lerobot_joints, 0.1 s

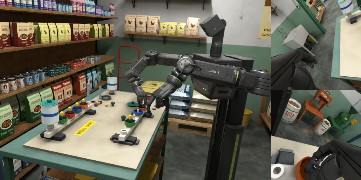R joints 92 41 -106 96 127 -62 -76, 455 -99 104, 0 -1 -100, -45 89 -1, 24, tips 13 18 105, 20 54 106, 5 55 105, -8 34 56, -18 32 50. L joints 126 76 -115 104 76 -68 41, 529 410 264, 0 0 -100, -98 -21 0, 69, tips 13 2 105, 20 -80 105, 5 -80 105, -8 -33 55, -18 -33 50. Torso joints 753. Base. Camera 834 1244 598, -23 -93 -28, -97 23 5
{"right_j1.pos": 92.4, "right_j2.pos": 41.4, "right_j3.pos": -106.0, "right_j4.pos": 96.1, "right_j5.pos": 126.8, "right_j6.pos": -62.1, "right_j7.pos": -76.2, "right_grip.pos": 30, "right_thumb_x.pos": 12.8, "right_thumb_y.pos": 17.6, "right_thumb_z.pos": 104.5, "right_index_x.pos": 20.3, "right_index_y.pos": 53.9, "right_index_z.pos": 105.7, "right_middle_x.pos": 5.1, "right_middle_y.pos": 55.3, "right_middle_z.pos": 104.9, "right_ring_x.pos": -8.0, "right_ring_y.pos": 34.0, "right_ring_z.pos": 55.7, "right_little_x.pos": -17.5, "right_little_y.pos": 32.3, "right_little_z.pos": 49.6, "left_j1.pos": 125.8, "left_j2.pos": 76.5, "left_j3.pos": -115.4, "left_j4.pos": 103.8, "left_j5.pos": 76.4, "left_j6.pos": -68.1, "left_j7.pos": 41.2, "left_grip.pos": 86, "left_thumb_x.pos": 13.1, "left_thumb_y.pos": 1.8, "left_thumb_z.pos": 104.5, "left_index_x.pos": 20.1, "left_index_y.pos": -80.1, "left_index_z.pos": 105.2, "left_middle_x.pos": 5.1, "left_middle_y.pos": -79.8, "left_middle_z.pos": 105.3, "left_ring_x.pos": -8.0, "left_ring_y.pos": -33.4, "left_ring_z.pos": 55.5, "left_little_x.pos": -17.7, "left_little_y.pos": -32.6, "left_little_z.pos": 49.9, "t1.pos": 753.1, "forward.pos": 0.0, "left.pos": 0.0, "turn_left.pos": 0.0}

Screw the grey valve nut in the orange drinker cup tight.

{"right_j1.pos": 100.3, "right_j2.pos": 47.9, "right_j3.pos": -116.3, "right_j4.pos": 109.7, "right_j5.pos": 112.5, "right_j6.pos": -38.2, "right_j7.pos": -37.5, "right_grip.pos": 28, "right_thumb_x.pos": 12.9, "right_thumb_y.pos": 17.7, "right_thumb_z.pos": 104.5, "right_index_x.pos": 19.2, "right_index_y.pos": 54.1, "right_index_z.pos": 105.6, "right_middle_x.pos": 5.1, "right_middle_y.pos": 51.4, "right_middle_z.pos": 104.9, "right_ring_x.pos": -8.0, "right_ring_y.pos": 33.9, "right_ring_z.pos": 54.9, "right_little_x.pos": -17.7, "right_little_y.pos": 32.7, "right_little_z.pos": 48.8, "left_j1.pos": 125.8, "left_j2.pos": 76.5, "left_j3.pos": -115.5, "left_j4.pos": 103.8, "left_j5.pos": 76.4, "left_j6.pos": -68.1, "left_j7.pos": 41.3, "left_grip.pos": 86, "left_thumb_x.pos": 13.1, "left_thumb_y.pos": 1.1, "left_thumb_z.pos": 104.5, "left_index_x.pos": 20.0, "left_index_y.pos": -79.6, "left_index_z.pos": 105.1, "left_middle_x.pos": 5.1, "left_middle_y.pos": -79.8, "left_middle_z.pos": 105.3, "left_ring_x.pos": -8.1, "left_ring_y.pos": -34.1, "left_ring_z.pos": 54.8, "left_little_x.pos": -17.5, "left_little_y.pos": -32.6, "left_little_z.pos": 50.0, "t1.pos": 753.6, "forward.pos": 0.0, "left.pos": 0.1, "turn_left.pos": 0.0}
